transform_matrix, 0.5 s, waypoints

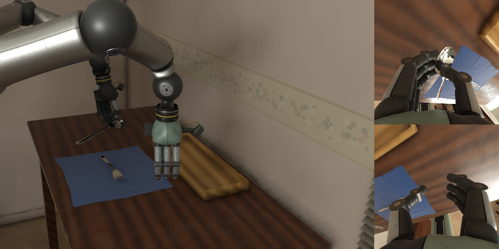R 538 -231 130, 0 0 -100, -34 -94 0, 41, tips 0 -30 145, 23 29 146, 0 29 146, -23 29 146. L 533 293 80, 12 -21 -97, 46 -86 24, 0, tips 0 5 143, 23 -4 145, 0 -8 147, -23 -3 146. Base. Camera 156 -1133 649, 41 84 -37, 90 -43 4
right matrix: 0.941 -0.338 -0.003 0.538 -0.338 -0.941 -0.004 -0.231 -0.002 0.005 -1.000 0.130; gripper: 0.041; thumb: 0.000 -0.030 0.145; index: 0.023 0.029 0.146; middle: 0.000 0.029 0.146; ring: -0.023 0.029 0.146
left matrix: 0.881 0.458 0.122 0.533 0.474 -0.856 -0.206 0.293 0.010 0.240 -0.971 0.080; gripper: 0.000; thumb: 0.000 0.005 0.143; index: 0.023 -0.004 0.145; middle: 0.000 -0.008 0.147; ring: -0.023 -0.003 0.146
base: 0.000 0.000 0.000

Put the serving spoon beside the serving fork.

right matrix: 0.941 -0.337 -0.004 0.538 -0.337 -0.941 -0.004 -0.231 -0.002 0.005 -1.000 0.130; gripper: 0.042
left matrix: 0.443 0.870 0.217 0.496 0.896 -0.432 -0.102 0.210 0.005 0.240 -0.971 0.083; thumb: 0.000 -0.020 0.126; index: 0.023 0.009 0.138; middle: 0.000 0.012 0.137; ring: -0.023 0.013 0.138
